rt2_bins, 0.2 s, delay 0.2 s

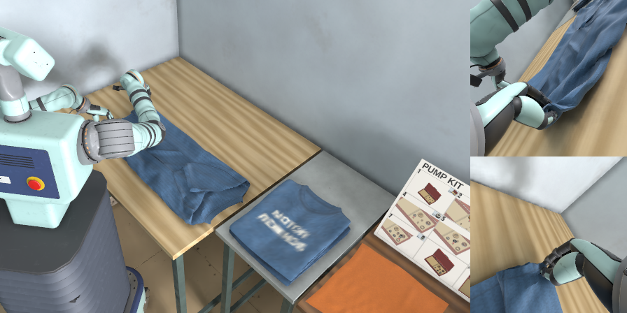R 655 -129 59, 3 0 -100, 98 -17 3, 0, tips 13 37 102, 17 47 104, 3 46 103. L 482 -14 48, 5 -9 -99, -46 88 -10, 0, tips 14 -36 102, 17 -49 105, 4 -49 104. Base. Camera -775 -631 1174, 72 5 -69, 11 -99 5

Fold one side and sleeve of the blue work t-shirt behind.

0 128 128 128 128 128 128 255 128 128 128 128 128 128 128 128 128 128 128 129 128 128 127 255 128 126 128 128 129 128 128 131 127 128 128 128
